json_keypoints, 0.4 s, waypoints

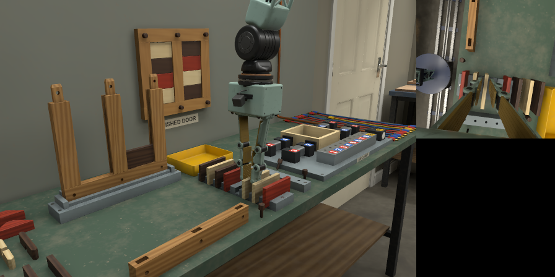R 653 125 60, 0 7 -100, 100 0 0, 23. Base. Camera 87 803 412, 71 -65 -28, -69 -73 -3
{"arm": {"points": [653.8, 116.3, 179.5, 632.1, 124.6, 59.8, 674.9, 124.4, 59.7]}, "base": [0.0, 0.0, 0.000]}

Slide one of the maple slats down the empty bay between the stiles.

{"arm": {"points": [653.9, 116.0, 179.0, 643.7, 124.2, 59.3, 663.7, 124.1, 59.3]}}
